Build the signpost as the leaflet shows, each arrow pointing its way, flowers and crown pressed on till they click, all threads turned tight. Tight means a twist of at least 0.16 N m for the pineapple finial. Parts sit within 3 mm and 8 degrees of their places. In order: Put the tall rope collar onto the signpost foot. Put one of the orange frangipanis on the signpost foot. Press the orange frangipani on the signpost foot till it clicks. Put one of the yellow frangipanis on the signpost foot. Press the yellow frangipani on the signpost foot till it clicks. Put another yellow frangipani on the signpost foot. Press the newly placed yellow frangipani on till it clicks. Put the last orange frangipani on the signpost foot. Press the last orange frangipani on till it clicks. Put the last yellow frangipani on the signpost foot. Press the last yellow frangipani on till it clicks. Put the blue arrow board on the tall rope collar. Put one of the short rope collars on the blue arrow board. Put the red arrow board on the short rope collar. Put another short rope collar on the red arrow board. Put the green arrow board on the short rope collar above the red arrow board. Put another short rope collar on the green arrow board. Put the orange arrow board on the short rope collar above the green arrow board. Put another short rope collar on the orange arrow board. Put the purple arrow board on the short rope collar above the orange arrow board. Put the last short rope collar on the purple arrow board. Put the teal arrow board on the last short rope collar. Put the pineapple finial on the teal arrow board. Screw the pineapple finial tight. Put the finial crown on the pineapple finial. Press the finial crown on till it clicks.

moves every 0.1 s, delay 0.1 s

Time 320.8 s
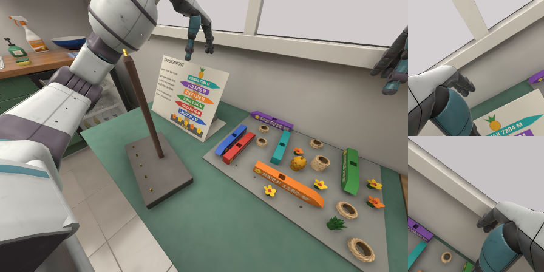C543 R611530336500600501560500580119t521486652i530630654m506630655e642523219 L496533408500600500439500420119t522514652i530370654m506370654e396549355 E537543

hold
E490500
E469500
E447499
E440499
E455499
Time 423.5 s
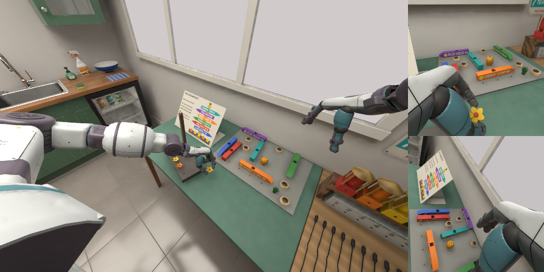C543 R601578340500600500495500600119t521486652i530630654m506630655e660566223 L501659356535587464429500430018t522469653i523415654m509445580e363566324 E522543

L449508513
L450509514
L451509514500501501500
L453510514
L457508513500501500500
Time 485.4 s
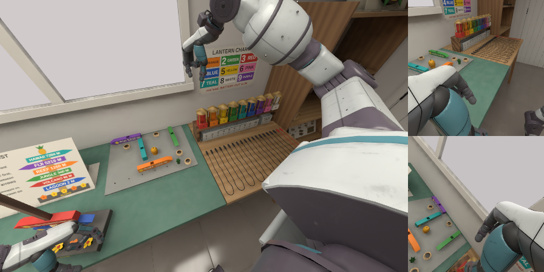C544 R490552396500600500427500568027t522525653i522591655m509554593e611547356 L408641263545587480461499408035t521480653i521404654m509445593e353560145 E461544

hold
hold
hold
hold
E513500
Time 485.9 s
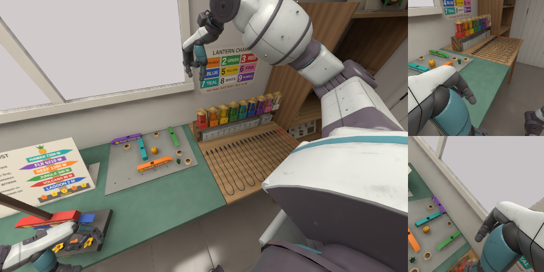C544 R490552396500600500427500568027t522525653i522591655m509554593e611547356 L408641263546587480461499408035t521480653i521404654m509445593e353560145 E461544

E539501
E573502
E605503
E626503
E632504
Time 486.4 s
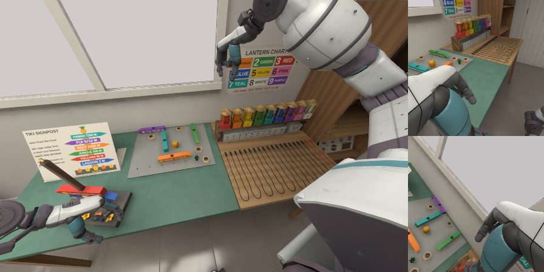C545 R533552393500600500446500584027t522525653i522591655m509554593e639547324 L419641285539587469439499421035t521480653i521404654m509445593e336560184 E475544

E623504
E598503
E563502
hold
hold
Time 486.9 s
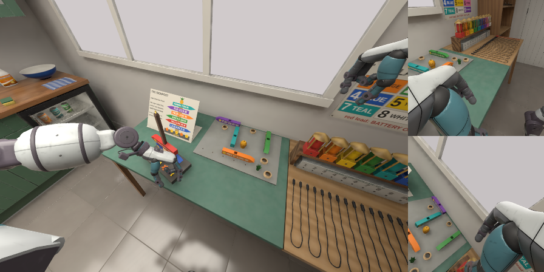C546 R620551345500600500504500600027t522525653i522591655m509554593e668547227 L465640320514587452405499470035t521480653i521404654m509445593e339560285 E510545

hold
hold
hold
hold
R499508500500500501500t500499500i500501500
R498518500500500502500t500496500i500504500
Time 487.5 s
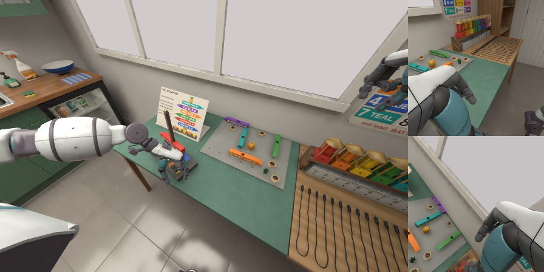C546 R624552340500600500508500600027t522525653i522591655m509554593e668547220 L469640322512587452404499474035t521480653i521404654m509445593e342560292 E512546

R498530500500499504500t500495500
R498539500501499505500
R497546500501499506500
R496550500501499506500
R496551501501499506500
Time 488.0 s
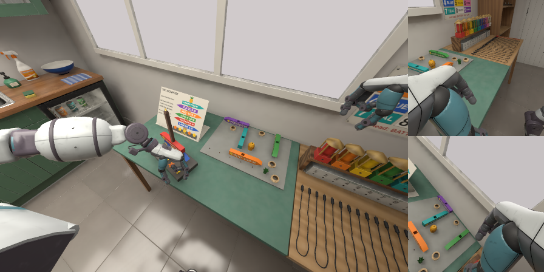C546 R622574340491600500507500600034t522520653i522595655m508554593e668549210 L469640322512587452404499474035t521480653i521404654m509445593e342560292 E512546

R496552501501499506500
R496552500500499507500
R496552500500499507500
R496552500501499506500
R496552501501500506500
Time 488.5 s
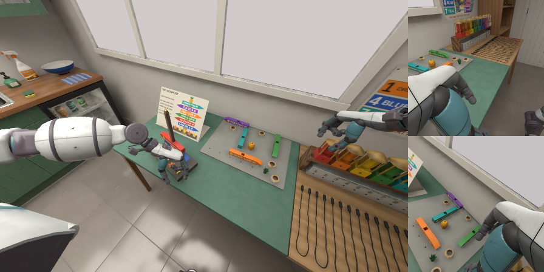C546 R620600340480598500505501600034t522520653i522595655m508554593e668552206 L469640322512587452404499474035t521480653i521404654m509445593e342560292 E512546

R496552501501500506500
R496552501501499507500e499508502
R496552500501499507500
R496551501501499506500
R495552500500499506500
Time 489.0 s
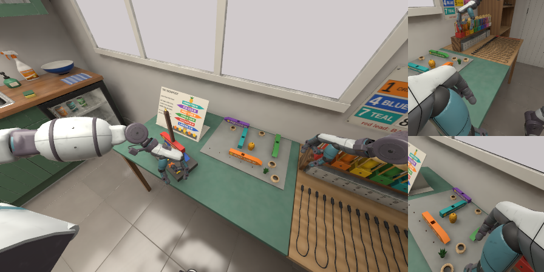C546 R617628341468595501503500600034t522520653i522595655m508554593e667557206 L469640322512587452404499474035t521480653i521404654m509445593e342560292 E512546

R496552500500499506500
R496551501501500506500
R496551501501500506500
R496548500500499506500
R497543500500499505500
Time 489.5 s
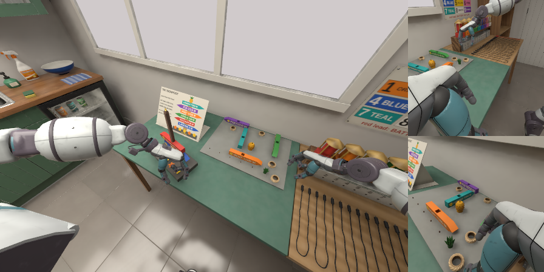C546 R614656342458591500501500600034t522520653i522595655m508554593e665568210 L469640322512587452404499474035t521480653i521404654m509445593e342560292 E512546

R497533501501500503500e496515508
R498522500501500502500
R500510500500500501500
R499503500
hold
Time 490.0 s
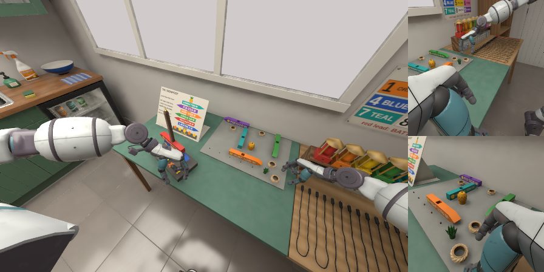C546 R613669342453588500500500600034t522520653i522595655m508554593e663576214 L469640322512587452404499474035t521480653i521404654m509445593e342559292 E512546

hold
R494500501
R488501503
R481504504
R479507505
